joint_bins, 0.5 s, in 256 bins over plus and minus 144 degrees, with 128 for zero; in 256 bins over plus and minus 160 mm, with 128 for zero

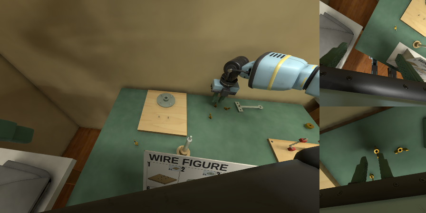R joints 116 53 -106 79 -88 71 -132, 569 -394 41, 0 1 -100, -37 -93 -1, 25. L joints 136 51 -52 139 122 -114 95, 303 222 381, 25 1 -97, 0 -100 -1, 110. Torso joints 370. Base. Head -10 52. Camera 201 -13 532, 61 -11 -79, -17 -98 0

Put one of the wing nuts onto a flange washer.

127 128 128 127 128 127 126 59 128 128 128 128 128 128 128 255 128 128 128 128 128 128
